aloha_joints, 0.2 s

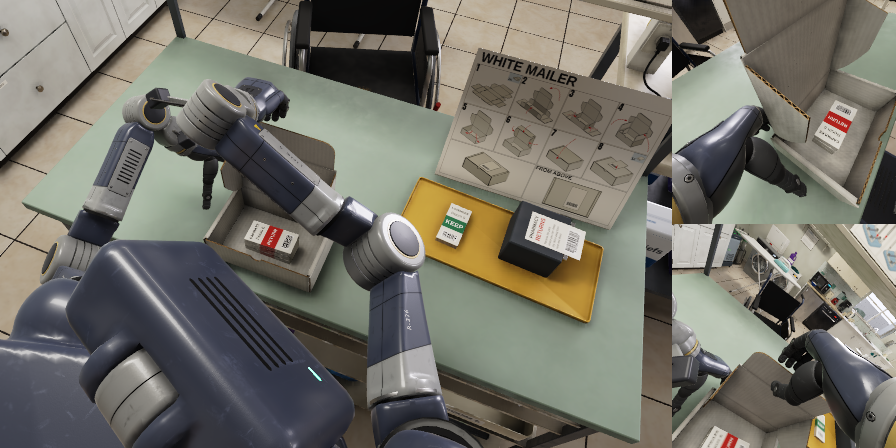R joints -30 91 -55 57 22 -98 58, 522 223 1137, 22 3 -97, 97 12 23, 31, tips 15 24 124, 21 70 125, 4 70 125, -12 71 122, -27 73 109. L joints 57 58 -52 74 82 -97 -15, 493 290 927, -37 -32 -87, -83 53 16, 96, tips 15 12 123, 21 -106 124, 4 -106 125, -13 -107 121, -27 -101 104. Torso joints 549. Base. Camera 11 -109 1753, 51 17 -84, 37 -93 4
[0.991, 1.014, -0.899, 1.286, 1.424, -1.692, -0.262, 1.00, 0.015, 0.012, 0.123, 0.021, -0.106, 0.124, 0.004, -0.106, 0.125, -0.013, -0.107, 0.121, -0.027, -0.101, 0.104, -0.524, 1.587, -0.966, 0.997, 0.379, -1.707, 1.020, 0.32, 0.015, 0.024, 0.124, 0.021, 0.070, 0.125, 0.004, 0.070, 0.125, -0.012, 0.071, 0.122, -0.027, 0.073, 0.109, 0.549, 0.000, 0.000, 0.000]

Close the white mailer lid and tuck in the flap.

[0.999, 1.008, -0.906, 1.303, 1.429, -1.689, -0.252, 1.00, 0.015, 0.012, 0.123, 0.021, -0.106, 0.124, 0.004, -0.106, 0.125, -0.013, -0.107, 0.121, -0.028, -0.104, 0.102, -0.510, 1.536, -0.981, 1.004, 0.351, -1.662, 1.045, 0.32, 0.015, 0.024, 0.124, 0.021, 0.070, 0.125, 0.004, 0.069, 0.125, -0.012, 0.071, 0.122, -0.027, 0.073, 0.109, 0.549, 0.000, 0.000, 0.000]
